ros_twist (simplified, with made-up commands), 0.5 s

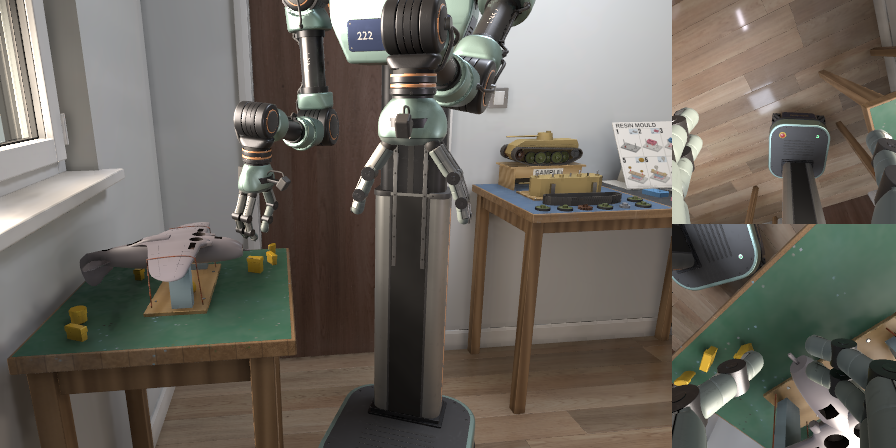R 350 -248 134, -7 -9 -99, 98 -19 -5, 33, tips 0 -25 145, 12 25 146, -12 25 146. L 604 132 266, 0 0 -100, 0 -100 0, 126, tips 0 75 145, 12 -74 147, -12 -74 147. Base. Camera 1271 264 428, -91 -33 -26, -34 94 -1

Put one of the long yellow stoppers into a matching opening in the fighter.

right_twist: {linear: {x: -0.191, y: -0.060, z: -0.048}, angular: {x: 0.08, y: -0.13, z: -0.61}}
right_gripper: {position: 0.026}
right_thumb: {thumb_x: 0.000, thumb_y: 0.003, thumb_z: 0.000}
right_index: {index_x: 0.000, index_y: -0.004, index_z: 0.001}
right_middle: {middle_x: 0.000, middle_y: -0.003, middle_z: 0.001}
left_twist: {linear: {x: 0.000, y: -0.001, z: 0.000}, angular: {x: 0.00, y: 0.00, z: 0.00}}
left_gripper: {position: 0.126}
left_thumb: {thumb_x: 0.000, thumb_y: 0.000, thumb_z: 0.000}
left_index: {index_x: 0.000, index_y: 0.000, index_z: 0.000}
left_middle: {middle_x: 0.000, middle_y: 0.000, middle_z: 0.000}
cmd_vel: {linear: {x: 0.000, y: 0.000}, angular: {z: 0.000}}
